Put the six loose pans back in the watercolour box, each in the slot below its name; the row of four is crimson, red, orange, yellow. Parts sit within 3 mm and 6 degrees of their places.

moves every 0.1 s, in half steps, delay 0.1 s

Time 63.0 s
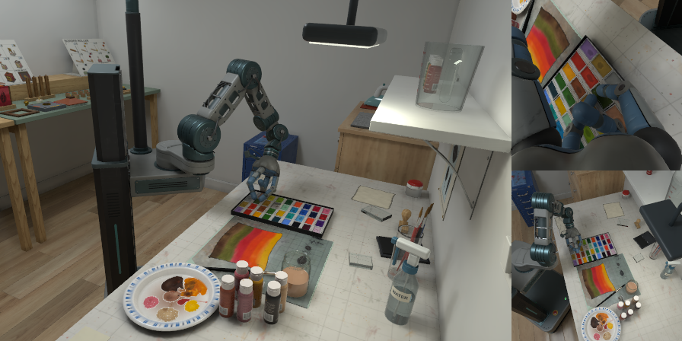C522 R512648552476577440529564571084t500374636i515500658m500477598r485500658e492540574

Rr498500500
hold
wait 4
R500486500
R500472496
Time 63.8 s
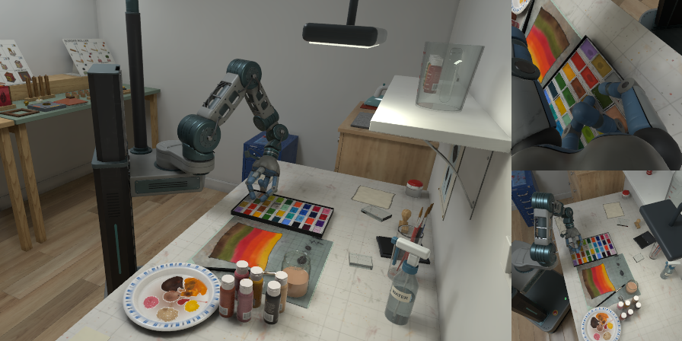C522 R512648552476577440529564571084t500374636i518500658m500477598r482500658e492540573

R500462480500498500500
R499458459500496500500
R497464431501492502500e472476451
R496474409500488500500e469482446
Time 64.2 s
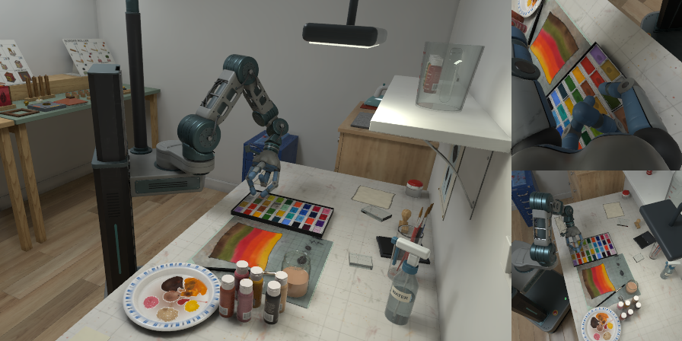C522 R512640546478577441528564572084t500374636i518500658m500477598r482500658e487534566

R497484401500486500500
R496488399500484500500
R498492398498484501500
R497496396499484498500
